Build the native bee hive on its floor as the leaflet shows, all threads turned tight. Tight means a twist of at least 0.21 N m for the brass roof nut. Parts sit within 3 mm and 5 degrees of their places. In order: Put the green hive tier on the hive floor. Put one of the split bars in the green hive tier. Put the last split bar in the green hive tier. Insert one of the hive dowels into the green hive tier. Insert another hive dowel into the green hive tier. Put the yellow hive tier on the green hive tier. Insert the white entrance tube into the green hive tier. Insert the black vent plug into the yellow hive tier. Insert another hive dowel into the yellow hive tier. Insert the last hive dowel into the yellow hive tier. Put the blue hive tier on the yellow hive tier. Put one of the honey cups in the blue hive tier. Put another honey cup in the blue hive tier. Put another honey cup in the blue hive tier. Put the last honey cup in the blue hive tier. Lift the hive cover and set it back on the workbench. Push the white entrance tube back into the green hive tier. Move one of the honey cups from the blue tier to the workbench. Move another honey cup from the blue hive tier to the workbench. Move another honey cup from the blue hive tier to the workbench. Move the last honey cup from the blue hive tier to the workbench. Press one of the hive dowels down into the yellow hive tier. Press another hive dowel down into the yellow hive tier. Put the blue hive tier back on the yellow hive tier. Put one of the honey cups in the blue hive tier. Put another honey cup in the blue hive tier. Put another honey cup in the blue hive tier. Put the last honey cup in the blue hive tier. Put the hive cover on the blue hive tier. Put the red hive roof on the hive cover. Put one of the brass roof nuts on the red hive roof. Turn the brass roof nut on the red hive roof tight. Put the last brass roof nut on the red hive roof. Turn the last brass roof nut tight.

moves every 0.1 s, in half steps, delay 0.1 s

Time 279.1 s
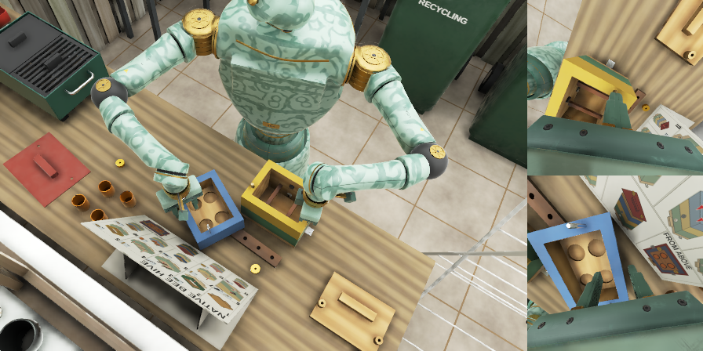C562 R467769359507600494414503449046e416714417 L552753352499600500473500404000e621706372

R500500500 L501512501500500500500
hold
hold
L500518503
L500522503
L500528503
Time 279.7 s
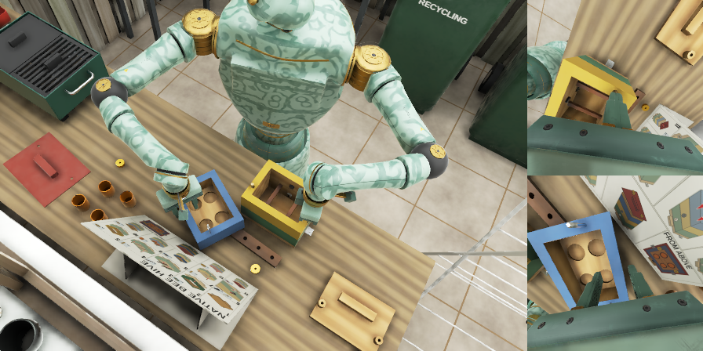C562 R467769359507600495414503449046e416714417 L552753352499600499474499404000e622707373

L499528501
L500530500
hold
hold
L501514501
L499498501500500500500
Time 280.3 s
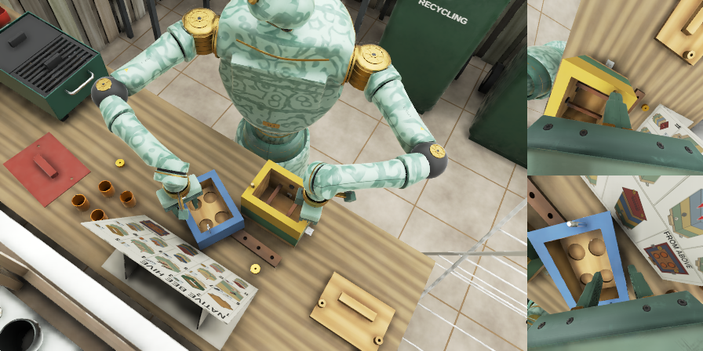C562 R467769359507600494414503449046e416714417 L552753352499600499474498404000e621707373

L491478505
L479460513
L456464529
L433482542
L419494551
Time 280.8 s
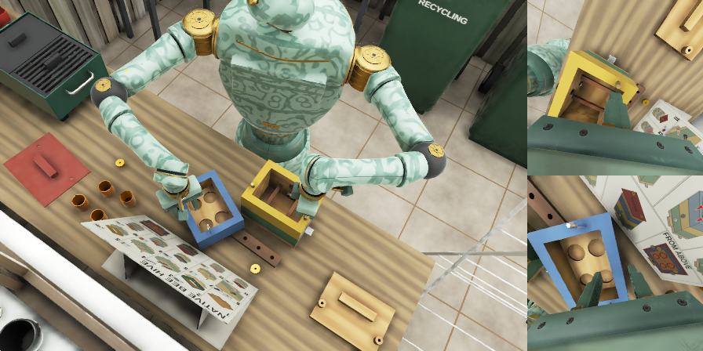C562 R467769359507600494414503449046e416714417 L547748354499600499474498404000e618704371

L418496552501500499500
L418496552
L418496549
L421496550
L427500547
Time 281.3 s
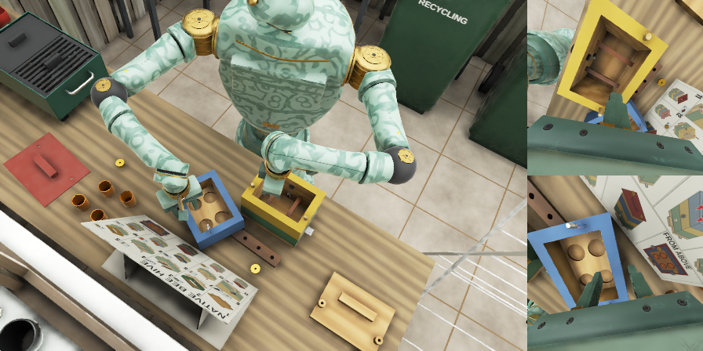C562 R467769359507600495414503449046e416714417 L526747367500600499474499404000e598704367

L446512535501500501500
L466522522
L485518511
hold
hold
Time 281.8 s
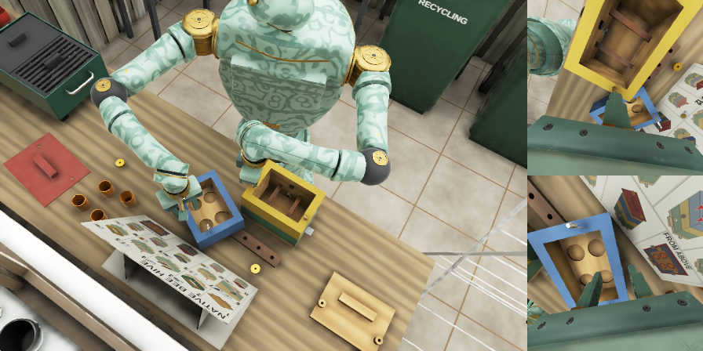C562 R467769359507600495414503449046e416714417 L514750375500600500474500404000e585706367

hold
L503508500
L503516500
L501518501
L501514501
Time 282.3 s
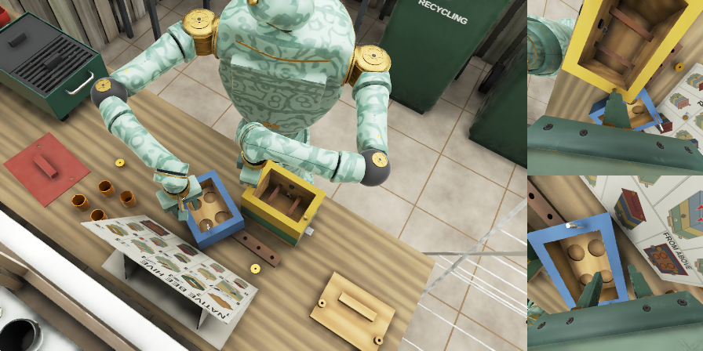C562 R467769359507600495414503449046e416714417 L514752375500600500474500404000e585708367

L501512501
L501510501
L501510501
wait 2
L503514503
L504520504
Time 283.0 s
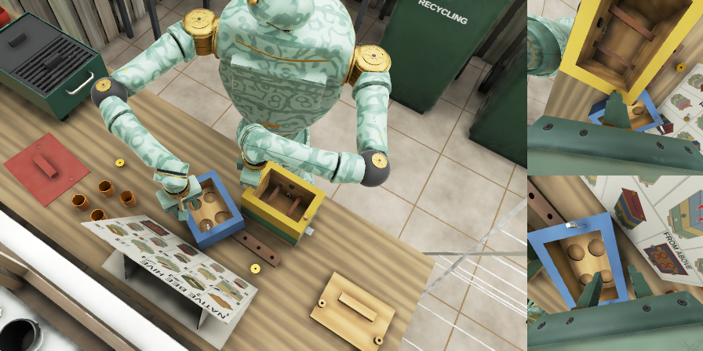C562 R467769359507600495414503449046e416714417 L514753375499600499474499404000e586709367

L505524506
L504528504
hold
L503530503
hold
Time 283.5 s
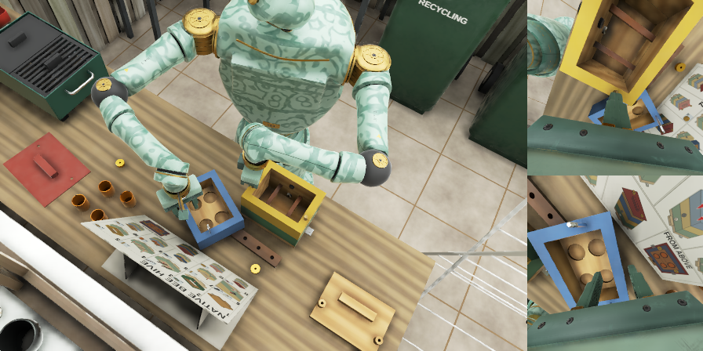C562 R467769359507600494414503449046e416714417 L514753375499600499474498404000e586709367

hold
R499522499 L501514501501500499500
R499542499 L501500499500500500500
R500550500 L504480499
R501544501 L513462494
R501542504 L542456481
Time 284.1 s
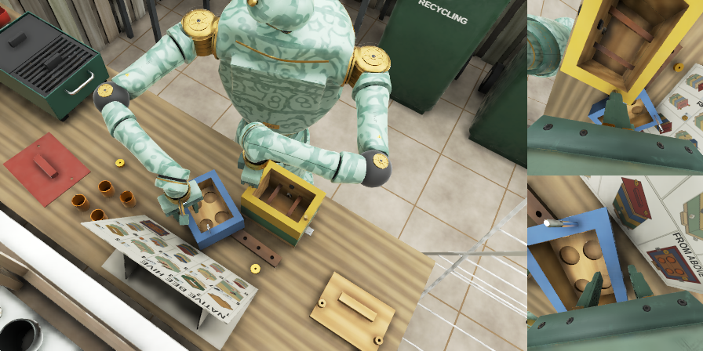C562 R467777358507600495414503449046e417718417 L515751375499600499474498404000e586708366

R500540503 L571462466e571480501
R501526501 L590468454e588484505
L596474451501500499500
L599480451
L599484451
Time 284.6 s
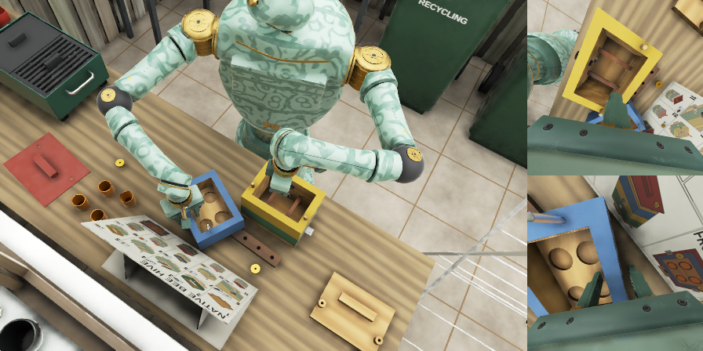C562 R467784359507600495414503449046e418722417 L535742365499600499474499404000e604703367

R500500500 L600492450
R500500500 L600498450
L600504450
L598508450
L598514450500500497500
